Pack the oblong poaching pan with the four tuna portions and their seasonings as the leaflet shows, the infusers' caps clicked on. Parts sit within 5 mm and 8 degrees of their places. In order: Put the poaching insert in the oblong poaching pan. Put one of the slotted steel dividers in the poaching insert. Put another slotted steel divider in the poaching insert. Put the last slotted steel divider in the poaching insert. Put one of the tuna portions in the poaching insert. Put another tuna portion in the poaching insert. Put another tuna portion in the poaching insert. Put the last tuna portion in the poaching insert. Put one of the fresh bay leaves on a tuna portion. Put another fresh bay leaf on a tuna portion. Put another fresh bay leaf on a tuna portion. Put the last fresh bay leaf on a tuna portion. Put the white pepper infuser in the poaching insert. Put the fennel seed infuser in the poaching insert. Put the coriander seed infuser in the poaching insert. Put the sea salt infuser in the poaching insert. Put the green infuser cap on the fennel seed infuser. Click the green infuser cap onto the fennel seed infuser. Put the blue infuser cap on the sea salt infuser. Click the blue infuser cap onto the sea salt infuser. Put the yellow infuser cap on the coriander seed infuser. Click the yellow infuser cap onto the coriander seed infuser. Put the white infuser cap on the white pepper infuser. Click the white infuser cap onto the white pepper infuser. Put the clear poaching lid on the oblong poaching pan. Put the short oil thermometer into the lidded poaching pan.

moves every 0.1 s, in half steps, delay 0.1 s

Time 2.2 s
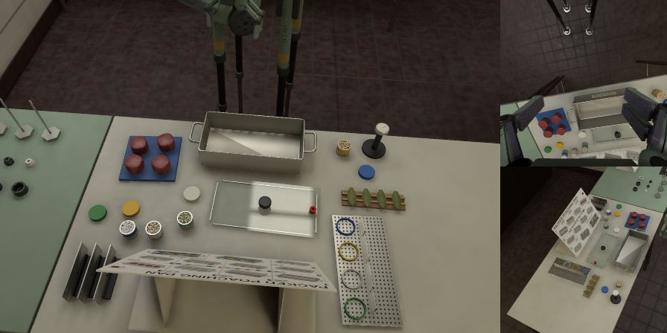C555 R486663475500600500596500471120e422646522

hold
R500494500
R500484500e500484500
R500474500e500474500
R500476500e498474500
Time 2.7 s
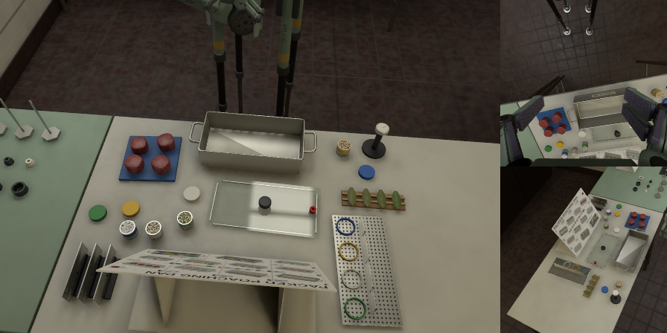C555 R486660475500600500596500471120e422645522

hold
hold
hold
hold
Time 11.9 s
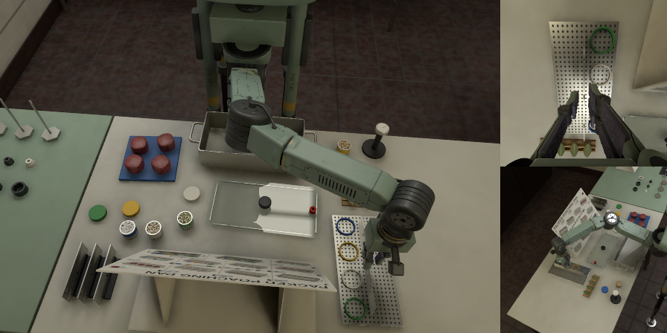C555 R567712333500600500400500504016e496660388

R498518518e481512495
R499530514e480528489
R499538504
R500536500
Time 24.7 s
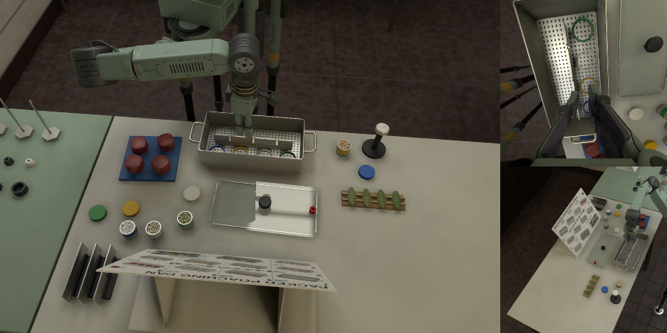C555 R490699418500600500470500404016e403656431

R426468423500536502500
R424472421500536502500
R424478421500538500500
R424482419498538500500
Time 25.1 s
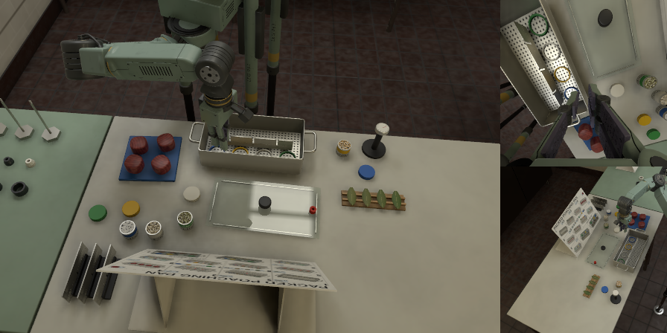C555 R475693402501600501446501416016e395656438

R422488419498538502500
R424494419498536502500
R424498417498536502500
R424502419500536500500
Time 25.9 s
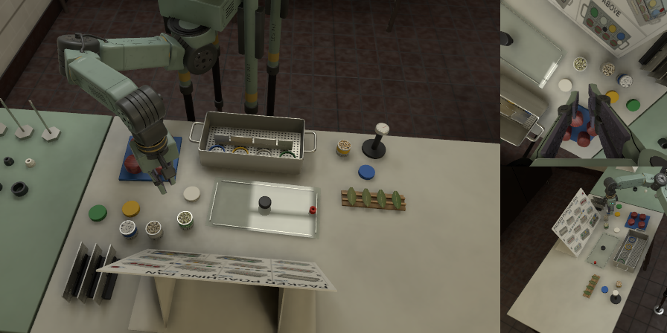C555 R443693369500600501411501454016e393657439

R426526419498538500500
R428530419498536500500
R428536421498536502500
R431538425498536502500
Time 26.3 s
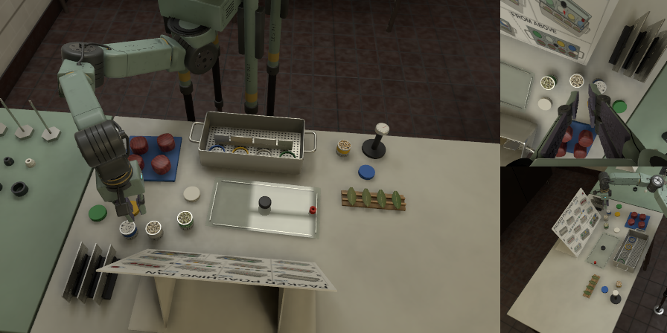C555 R427699353501600501402501480016e396661434

R437540430498534502500
R445538438498532502500
R456534449498526502500
R467532458498522502500
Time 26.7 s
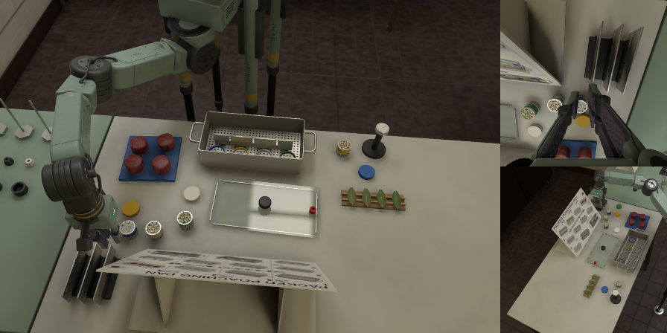C555 R416705341500600501400500500016e400664428

R480526473498514500500
R491518485498510500500
hold
hold
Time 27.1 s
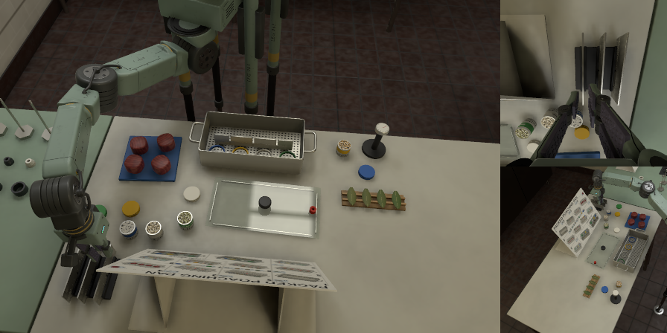C555 R412710337501600501401500510016e404668424

hold
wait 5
R502500500
hold
hold
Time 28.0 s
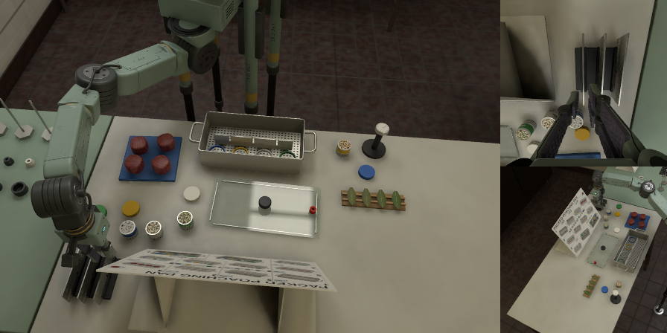C555 R412710336500600500401500510016e404668424

hold
R500514496
R499528492
R500538494
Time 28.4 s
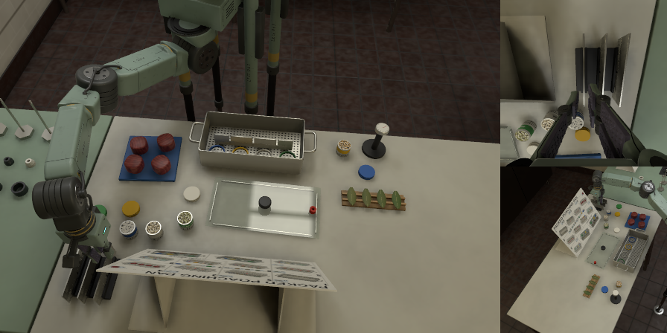C555 R413713336500600500401500510016e404669424

R500536498
R500526500
R500516500
R500508500
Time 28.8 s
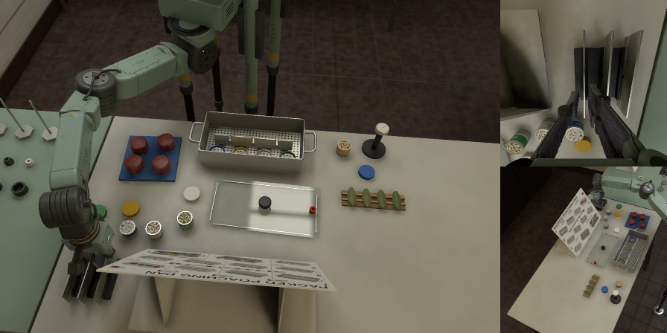C555 R413718335500600500401500510016e402672424

hold
hold
R500498500500500500484
hold
hold
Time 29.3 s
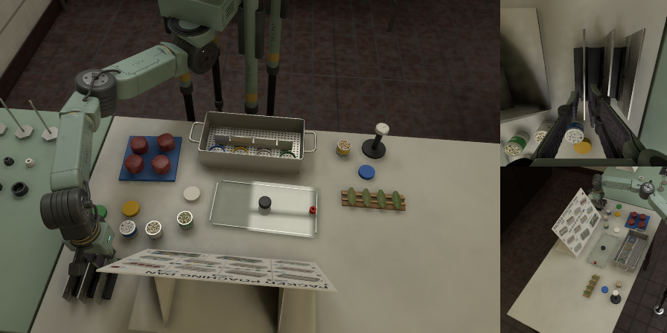C555 R413719335500600500401500510014e402672424

hold
hold
hold
hold
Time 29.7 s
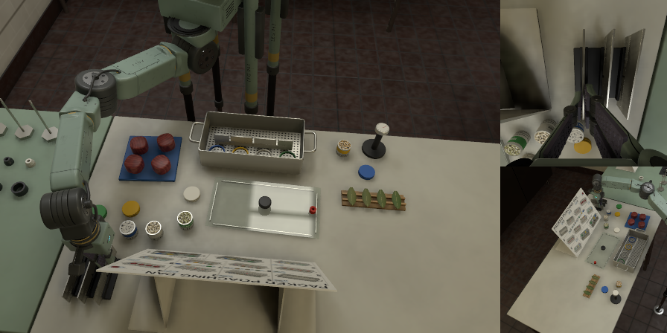C555 R413719335500600500401500510003e402672424

R500500500
hold
hold
R500482500
R500464500
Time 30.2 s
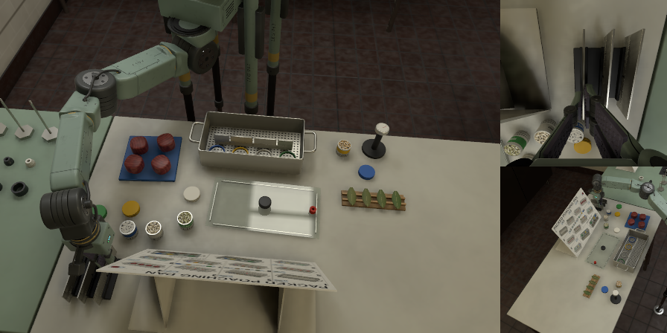C555 R413718335500600501401500510002e402671424

R504458504
R511464511500504500500
R524466530500514502500
R540464549500524500500
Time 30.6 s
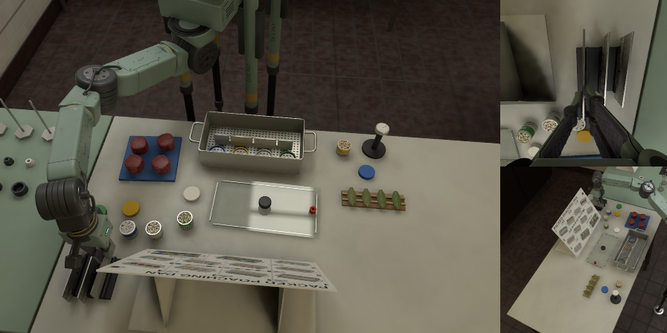C555 R415710338500600500401500514002e402667425

R555462568500532500500
R564462580500534498500
R572464585500534500500
R574466587502532498500
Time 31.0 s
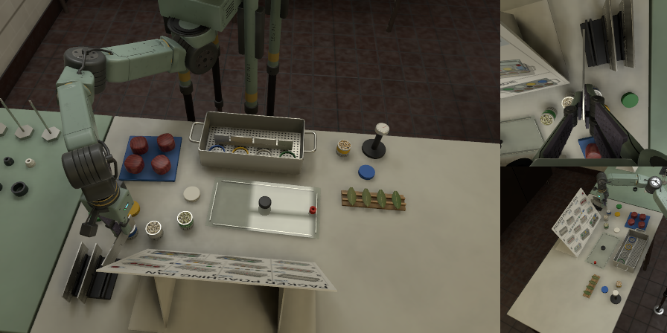C555 R425703351500600499406500533002e396662433

R578470585502524498500e484472535
R580474585502514498500
R582478580502502500500e493492517
R584480580502494500500e494506502
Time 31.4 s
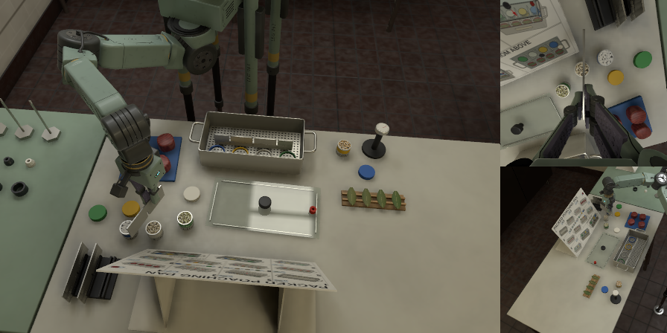C555 R443697370499600499411500546002e392655442

R586484576502484498500
R588486578502478498500
R590490576502472500500
R592490576502466500500
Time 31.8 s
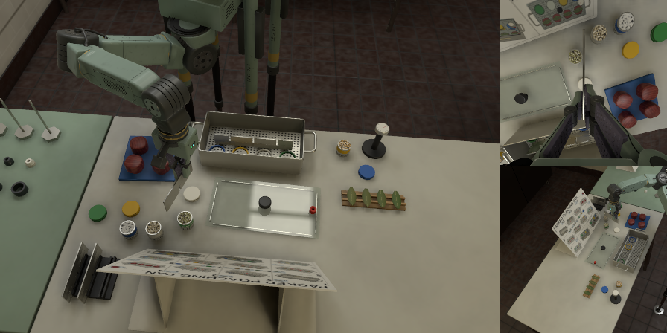C555 R461694386499600499406500533002e393653442

R591492574502466498500
R591492574502466498500e530498472
R591492574500468498500e537518453
R593494574500472500500e544516449
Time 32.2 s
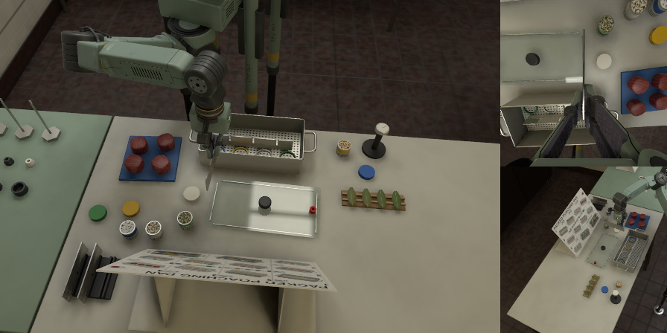C555 R479693401500600500401500510002e399653436

R591496574502480500500
R592496576502486500500e561492458
R592500576500494498500e565500455
R589506574500502498500e573508449
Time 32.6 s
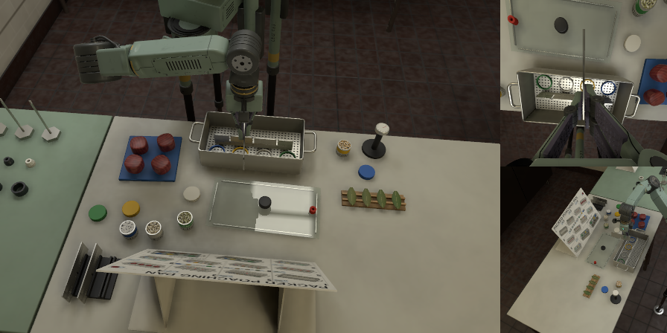C555 R498692416499600500400499500002e411653427

R583510566502510498500e573506457
R577514563502512498500e573508461
R562518552500512500500e564516465
R545520539500510500500e548510477
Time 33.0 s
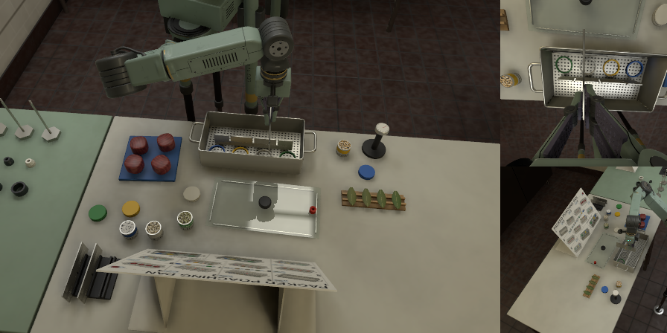C555 R514695429499600500400499507002e426654419

R528518522500508498500e525504488
R513514511
R504508504
hold
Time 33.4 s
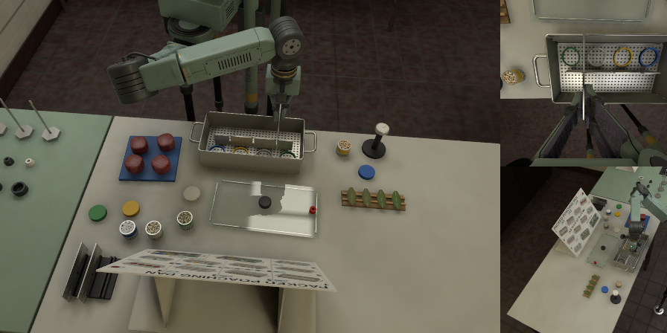C555 R517698432500600500401500511002e430655417

R500500500
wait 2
R500518500
R500538500500502500500
R500554500
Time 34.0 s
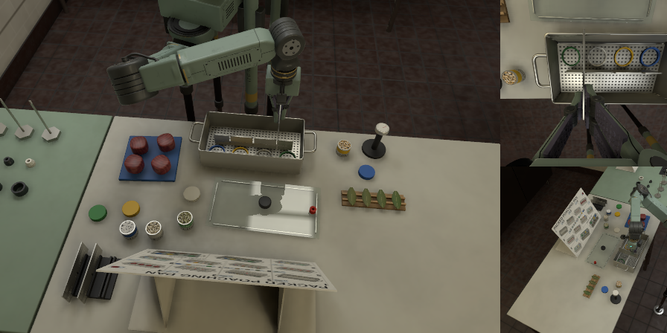C555 R517701432500600500401500511002e430656417

R500558500
R500558500
R500552500
R500538500e501520492
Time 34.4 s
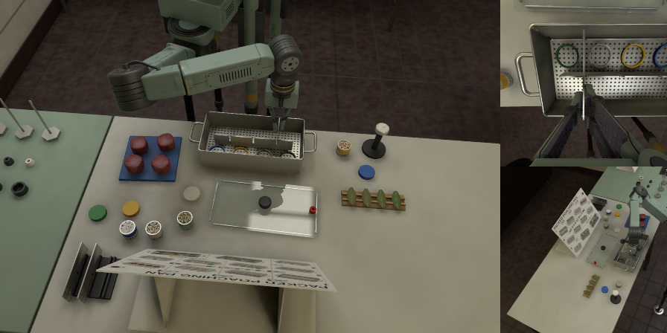C555 R517713432500600500401500512002e429660415

R500524500
R500510500
hold
R500500500
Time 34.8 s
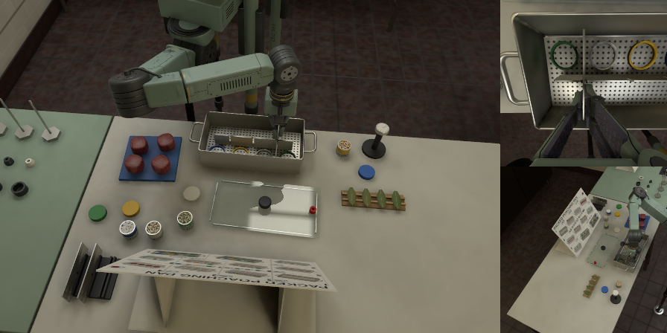C555 R517717432500600500401500512002e429662414

hold
R500500500500500500510
R500500500500500500508
hold
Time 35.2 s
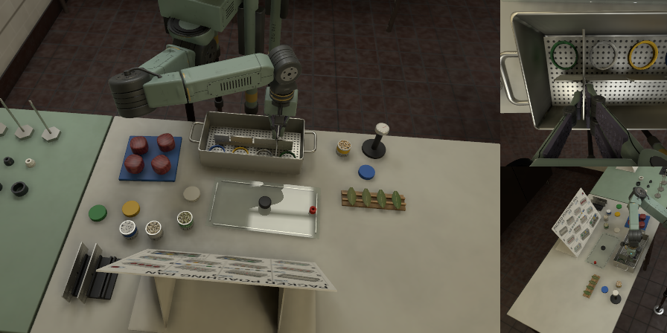C555 R517717432500600500401500512012e429662414

hold
R500498500
R500480500
R500462500
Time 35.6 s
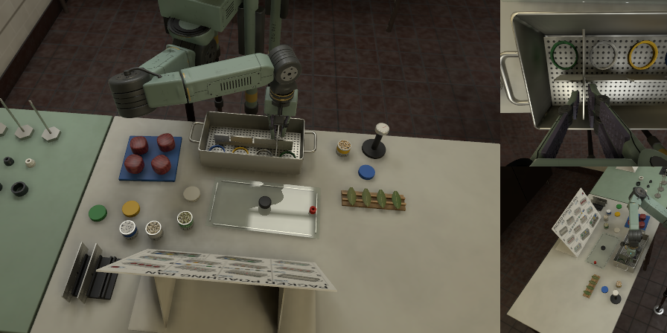C555 R517716432500600500401500512014e429662414

R500450500
R498452498
R487460489
R472470476500500502503
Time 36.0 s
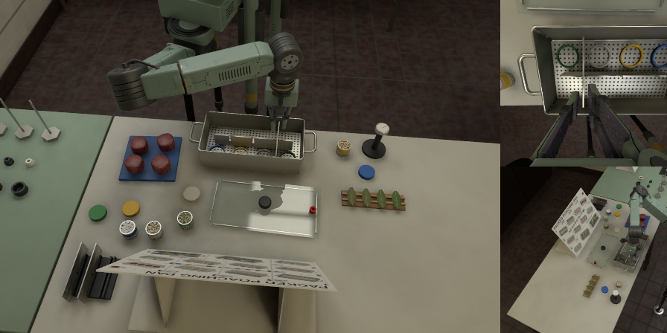C555 R517706431500600500401500512014e428658416

R451474459500500502503e453514509
R434476443500500500503
R419478432
R415482428
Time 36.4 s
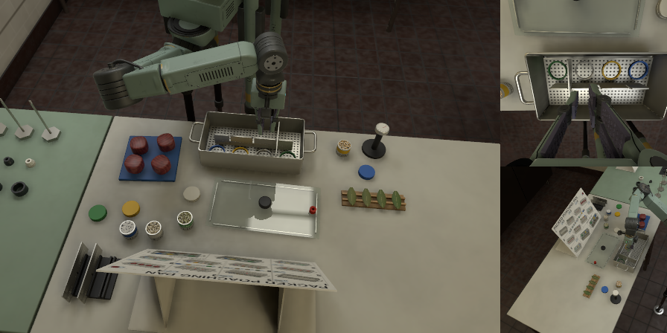C555 R504701421501600500401501512017e416661420

R413484428
R415488428500498502500e437502541
R413490426e441496544
R411492426e447502540
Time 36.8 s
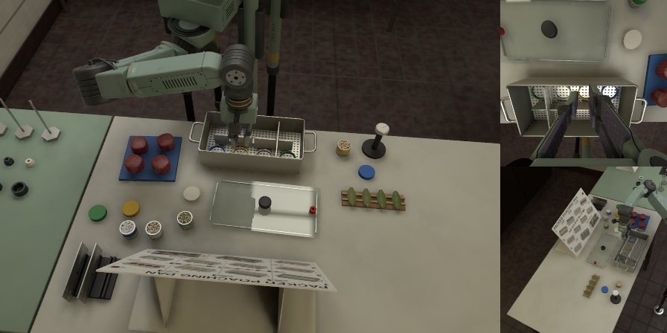C555 R486698406500600501401500511017e402664427

R413494426e453492543
R413498426e461492539
R413498426
R413500426
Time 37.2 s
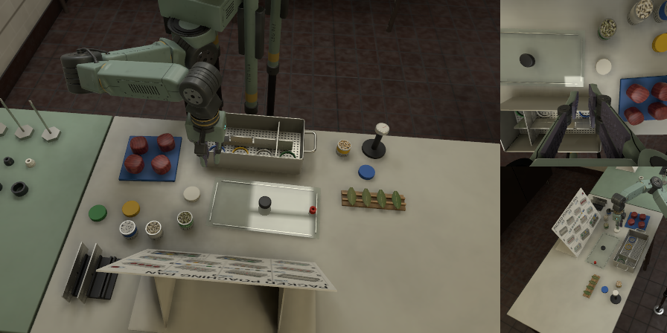C555 R468697391500600501401500511017e394664435

R415502426e480492525
R413504426e486486525
R413504426
R412508424
